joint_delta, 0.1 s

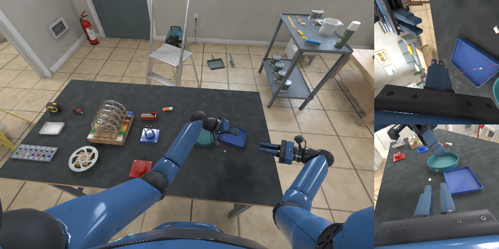R joints 44 17 72 70 -111 83, 490 -340 914, 36 88 -31, 93 -38 0, 18. L joints -28 28 70 50 -66 2, 557 -220 938, 9 -84 -53, 36 52 -77, 2. Torso joints 695. Base. Camera 104 2 1611, 59 2 -81, 4 -100 0

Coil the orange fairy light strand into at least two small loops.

L501497499503502401498 B500500500
